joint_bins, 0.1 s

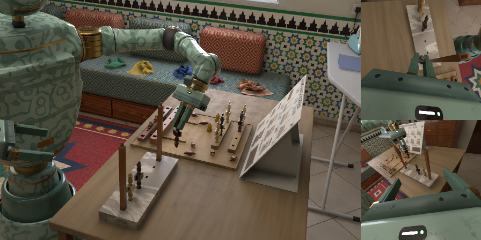R joints 89 76 -83 131 -69 27 -42, 461 -157 264, 36 88 -33, 93 -38 0, 110. L joints 100 67 -91 96 -82 84 -89, 512 263 191, 2 -58 -81, -100 -4 1, 13. Torso joints 281. Base. Camera 1219 -505 752, -60 66 -46, 72 69 6

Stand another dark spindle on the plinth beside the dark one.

128 128 128 128 128 128 128 255 127 114 126 118 127 137 108 0 128 128 128 128
